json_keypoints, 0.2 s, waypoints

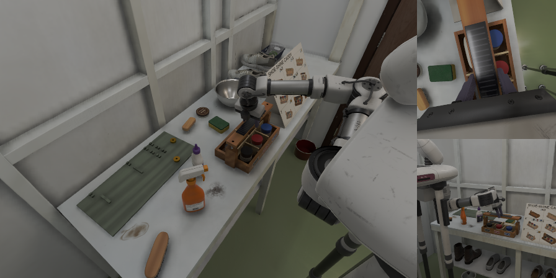R 647 -240 145, 6 -32 -95, -98 -19 0, 47. Base. Camera 205 398 795, 53 -47 -70, -68 -73 -3
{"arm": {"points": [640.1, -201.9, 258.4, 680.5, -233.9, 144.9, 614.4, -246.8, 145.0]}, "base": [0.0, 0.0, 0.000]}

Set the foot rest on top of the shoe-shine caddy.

{"arm": {"points": [638.9, -200.1, 256.2, 674.4, -233.1, 142.7, 618.0, -244.1, 142.8]}, "base": [0.1, 0.2, 0.000]}
